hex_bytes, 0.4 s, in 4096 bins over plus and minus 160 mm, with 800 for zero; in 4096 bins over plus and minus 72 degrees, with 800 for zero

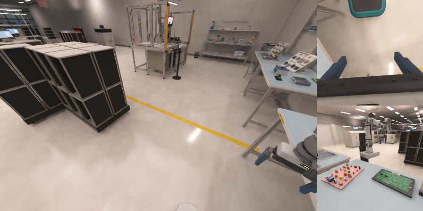R 428 423 146, 0 100 0, -70 0 71, 110. Base. Head 45 38. Camera 658, 0 61 79, 100 0 0

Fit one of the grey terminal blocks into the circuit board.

8007FB801800800800000B4E804805800800
